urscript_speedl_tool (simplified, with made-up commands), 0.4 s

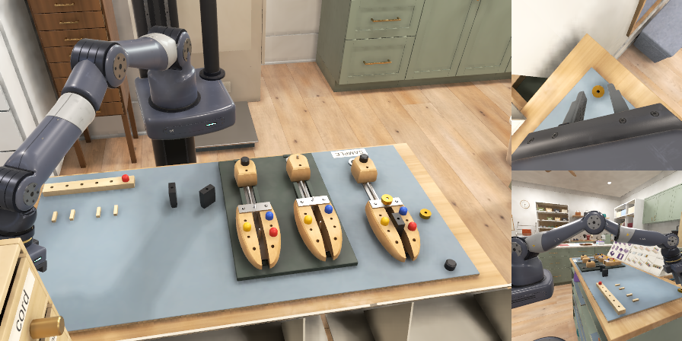R -443 715 467, -15 91 -38, -93 1 37, 42. Base. Camera 766, 1 64 77, 100 -1 0

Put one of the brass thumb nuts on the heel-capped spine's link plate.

speedl(in_tool([-0.012, 0.000, 0.028, 0.00, 0.00, 0.00]), a=5)
rq_move(157)
set_base([0.000, 0.000, 0.000])
